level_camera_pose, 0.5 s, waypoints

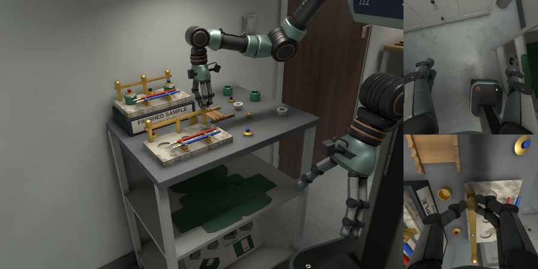R -23 426 1063, 2 100 -4, 54 -4 -84, 13, tips 0 -16 145, 12 15 146, -12 14 146. L 218 422 481, -40 91 -12, -30 0 96, 126, tips 0 75 145, 12 -74 147, -12 -74 147. Base. Camera 534, -3 46 89, 100 6 0
R494607516502600496554496416013t500500500i500500500m500500500 L555606370460591488470500596126t500500500i500500500m500500500 B500500500

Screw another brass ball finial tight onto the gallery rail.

R495607516499600496479496402000t500514494i500490496m500487495 L554606370
